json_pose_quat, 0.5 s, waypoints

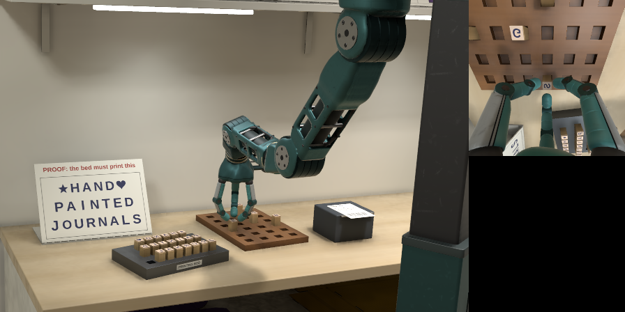R 539 -259 59, 0 0 -100, -56 83 0, 25, tips 0 -21 153, 18 10 152, -18 10 153. Base. Camera -545 1348 649, 55 -81 -22, -82 -57 5
{"arm": {"position": [0.539, -0.259, 0.059], "rotation": [0.001, -0.292, 0.956, 0.002], "gripper": 0.025, "thumb": [0.000, -0.021, 0.153], "index": [0.018, 0.010, 0.152], "middle": [-0.018, 0.010, 0.153]}, "base": [0.000, 0.000, 0.000]}

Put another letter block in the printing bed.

{"arm": {"position": [0.539, -0.259, 0.044], "rotation": [0.002, -0.292, 0.956, 0.001], "thumb": [0.000, -0.020, 0.153], "index": [0.018, 0.011, 0.153]}}
